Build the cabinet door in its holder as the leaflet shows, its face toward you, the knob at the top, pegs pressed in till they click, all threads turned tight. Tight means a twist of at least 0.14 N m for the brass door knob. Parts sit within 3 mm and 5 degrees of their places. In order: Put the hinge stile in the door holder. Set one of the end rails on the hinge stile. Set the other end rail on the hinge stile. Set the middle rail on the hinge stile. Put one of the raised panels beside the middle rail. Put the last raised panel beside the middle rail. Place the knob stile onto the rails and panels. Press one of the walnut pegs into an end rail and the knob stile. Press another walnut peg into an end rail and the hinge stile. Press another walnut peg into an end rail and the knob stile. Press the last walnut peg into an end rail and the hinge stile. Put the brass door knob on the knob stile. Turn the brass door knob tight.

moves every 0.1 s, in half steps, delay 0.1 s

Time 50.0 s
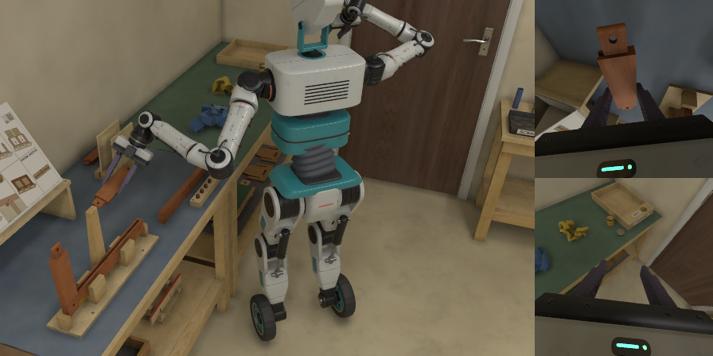C534 R574707835474572565593500536072e658691776 L372771627449577462586547479050e466735615

L527448439536476533500e584536508
L529450439539476529500e577536515
L532452437539478527500
L530454437541478525500
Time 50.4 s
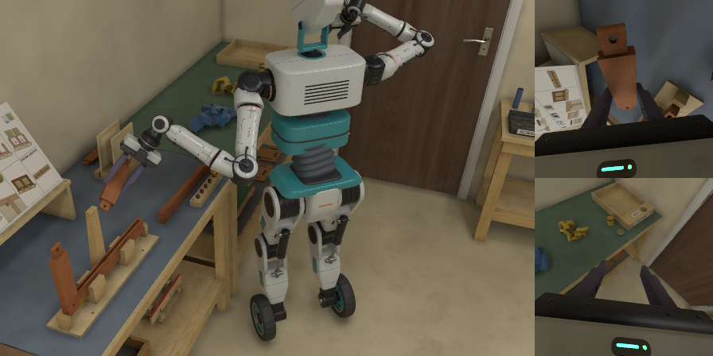C534 R574707835474572565593500536072e658691776 L379759614437573473573567511050e485742616

L529458439544478523500
L531460441546480520500
L531462441546482518500
L529464443548482516500e505506505
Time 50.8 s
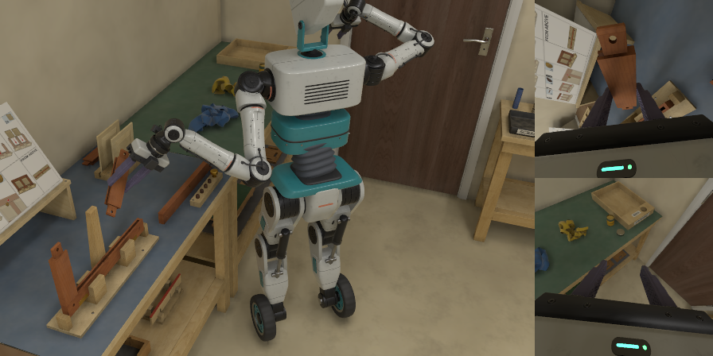C534 R574707835474572565593500536072e658691776 L387749599427568489555567549050e496745619

L527470445549482512500e496502502
L526476449549482508500e495494493
L526482453552484506500e493488489
L523490458552486504500
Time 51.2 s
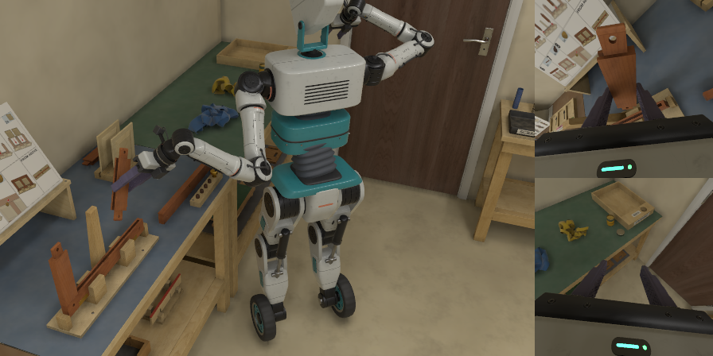C534 R574707835474572565593500536072e658691776 L392744588423564504544548576050e495745618

L518500464548486500500e496478485
L516508470545488497500
L510518481539490497500
L505524489533490496500
